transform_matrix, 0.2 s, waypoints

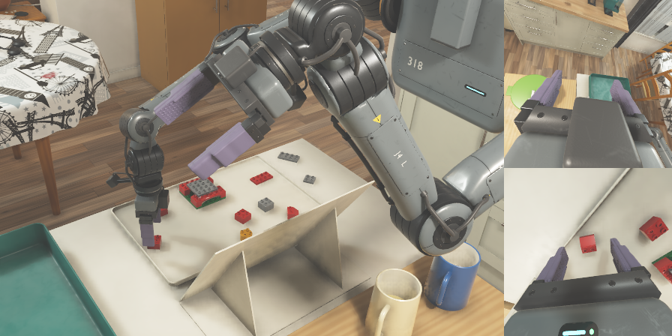R 476 -458 56, 0 0 -100, -61 -79 0, 80. L 659 52 639, 79 -20 -58, -12 -98 17, 94. Base. Camera 939 553 984, -50 -66 -56, -81 59 3
right matrix: 0.789 -0.615 0.000 0.476 -0.615 -0.789 0.004 -0.458 -0.002 -0.003 -1.000 0.056; gripper: 0.080
left matrix: 0.602 -0.123 0.789 0.659 0.066 -0.977 -0.203 0.052 0.796 0.174 -0.580 0.639; gripper: 0.094
base: 0.000 0.000 0.000

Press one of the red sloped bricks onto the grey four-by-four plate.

right matrix: 0.804 -0.594 0.000 0.475 -0.594 -0.804 0.004 -0.458 -0.002 -0.003 -1.000 0.048; gripper: 0.048
